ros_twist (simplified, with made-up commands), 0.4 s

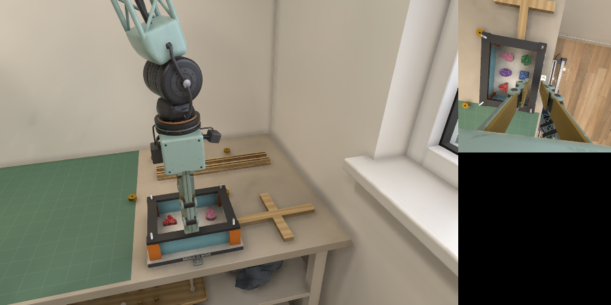R 618 -126 915, 0 0 -100, -56 -83 0, 32. Base. Camera 263 -578 1404, 65 58 -48, 66 -75 -3

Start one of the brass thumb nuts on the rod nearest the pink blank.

twist: {linear: {x: 0.122, y: 0.050, z: 0.040}, angular: {x: 0.01, y: 0.00, z: 1.02}}
gripper: {position: 0.038}
cmd_vel: {linear: {x: 0.000, y: 0.000}, angular: {z: 0.000}}
